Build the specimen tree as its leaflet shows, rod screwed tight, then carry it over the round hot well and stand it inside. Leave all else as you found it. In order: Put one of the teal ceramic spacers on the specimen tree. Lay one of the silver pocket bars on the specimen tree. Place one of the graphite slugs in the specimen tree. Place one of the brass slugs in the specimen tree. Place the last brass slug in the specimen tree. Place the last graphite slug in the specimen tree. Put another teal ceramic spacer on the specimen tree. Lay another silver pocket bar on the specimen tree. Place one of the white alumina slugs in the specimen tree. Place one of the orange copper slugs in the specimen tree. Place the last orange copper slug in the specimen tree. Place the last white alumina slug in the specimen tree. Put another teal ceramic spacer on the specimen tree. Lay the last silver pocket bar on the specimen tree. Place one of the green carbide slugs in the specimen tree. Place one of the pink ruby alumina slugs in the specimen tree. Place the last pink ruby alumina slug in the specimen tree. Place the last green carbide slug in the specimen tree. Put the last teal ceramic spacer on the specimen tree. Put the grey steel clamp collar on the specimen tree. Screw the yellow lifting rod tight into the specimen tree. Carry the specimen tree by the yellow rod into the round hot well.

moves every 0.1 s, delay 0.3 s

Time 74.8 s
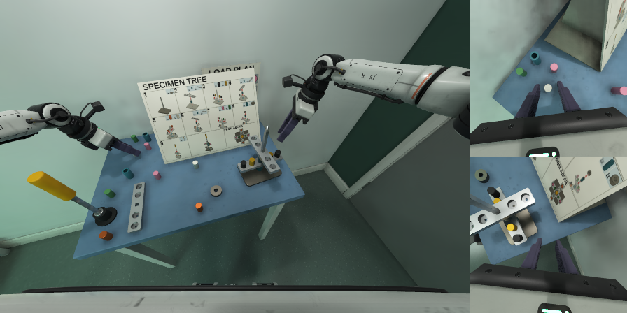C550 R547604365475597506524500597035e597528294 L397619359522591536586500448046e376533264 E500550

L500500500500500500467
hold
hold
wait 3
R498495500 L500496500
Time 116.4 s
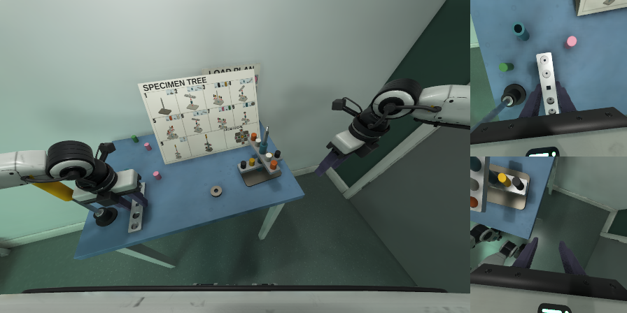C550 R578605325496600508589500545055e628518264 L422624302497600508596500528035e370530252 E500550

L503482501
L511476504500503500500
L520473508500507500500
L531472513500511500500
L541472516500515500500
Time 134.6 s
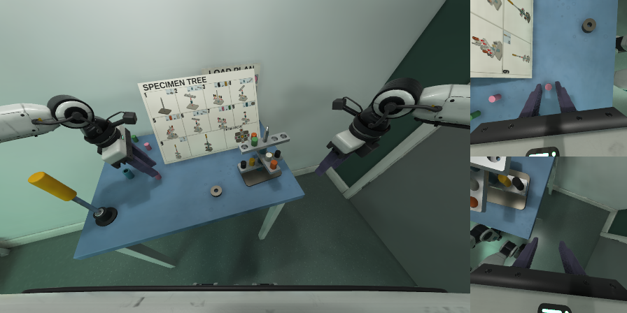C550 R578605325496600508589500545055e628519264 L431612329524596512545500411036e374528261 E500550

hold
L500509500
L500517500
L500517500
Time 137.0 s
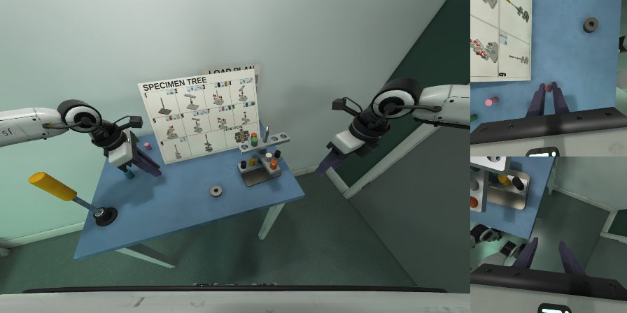C550 R578605325496600508589500545055e628519264 L434613330524596512545500411018e375529263 E500550

L550472501501499496500
L550472501502500496500
L549472502502500497500
L549472502501500497500
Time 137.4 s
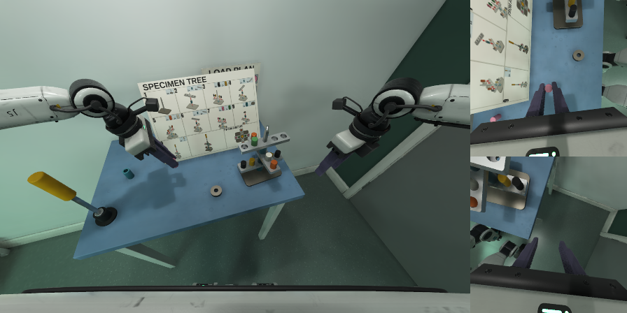C550 R578604325496600508589500545055e628518264 L454600331529595514545500411018e381523271 E500550

L549473502501500497500
L550474501501499497500e529482519
L550475501501499497500
L550478501
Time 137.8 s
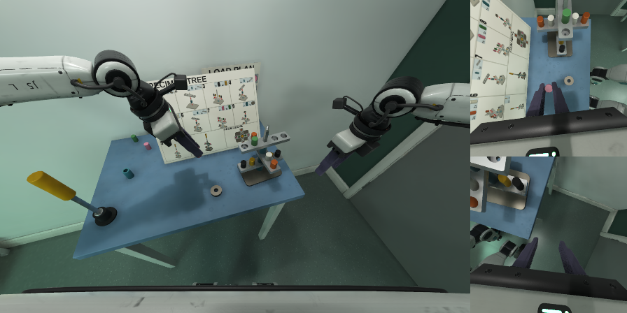C550 R578604325496600508589500545055e628518264 L476588331533593517546500411018e391517280 E500550

L544484502501500499500
L535492502
L524498501
L512504500
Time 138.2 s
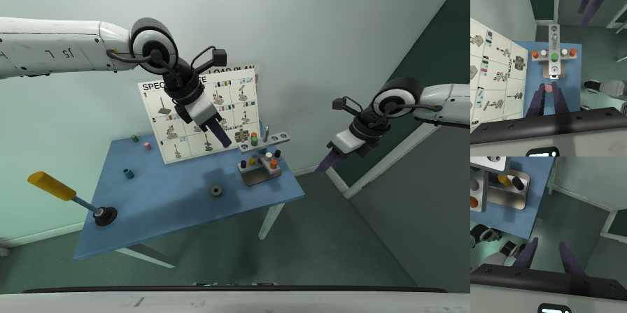C550 R578604325496600508589500545055e628518264 L499577332536592518547499412018e406510289 E500550

L504505500
L500504500
hold
L500500500
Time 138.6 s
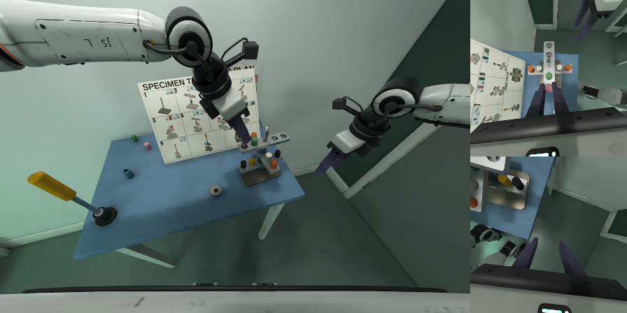C550 R578604325496600508589500545055e628518264 L510576332536591518547499412018e415509293 E500550

hold
hold
L500504500
L500508501
L500508501
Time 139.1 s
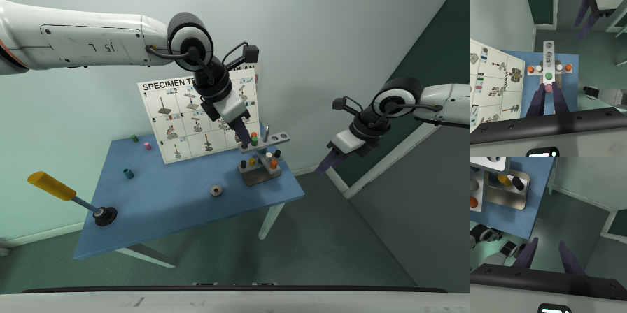C550 R578604325496600508589500545055e628518264 L510577332536591518547499412018e416509294 E500550

L500505500
L499503499
L498502499
L499502499498500503500
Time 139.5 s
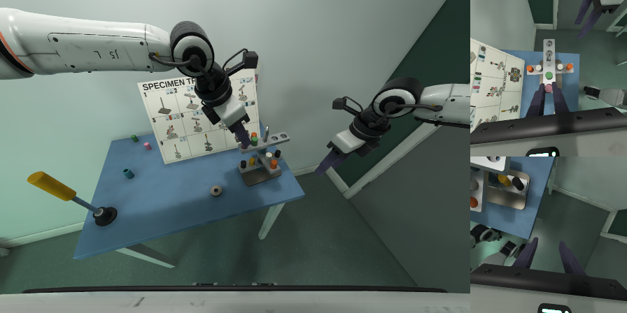C550 R578604325496600508589500545055e628518264 L510580333536591518547499412018e416510294 E500550

L501503500496500506500
L501505501497500506500
L501506501498500504500
L500505500
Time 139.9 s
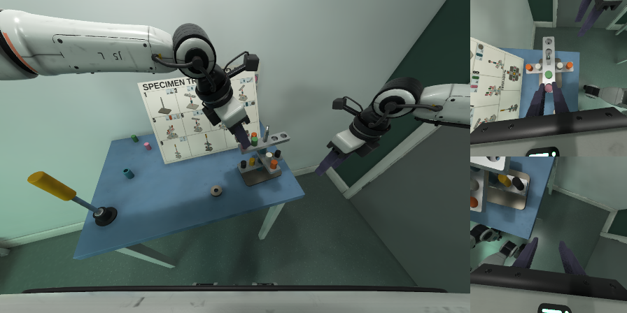C550 R578604325496600508589500545055e628518264 L510581332534593516547499411018e417511294 E500550

hold
L500501500500500500500
hold
hold
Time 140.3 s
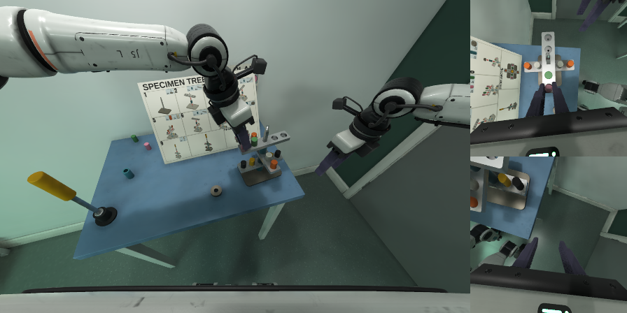C550 R578604325496600508589500545055e628518264 L510583332529595514547499412018e421510296 E500550

hold
L500500500500500500517
hold
hold
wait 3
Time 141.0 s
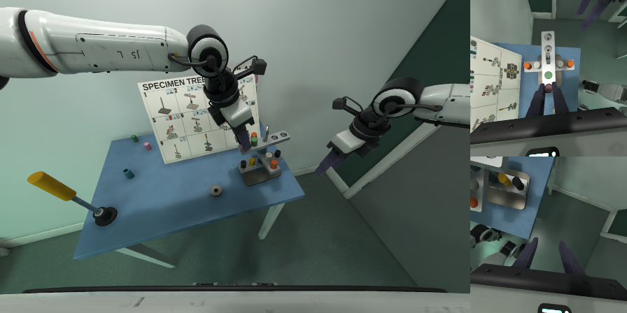C550 R578604325496600508589500545055e628518264 L510583332529595514547499412018e421511296 E500550

L500495500
L500488500
L496485500
L489488499
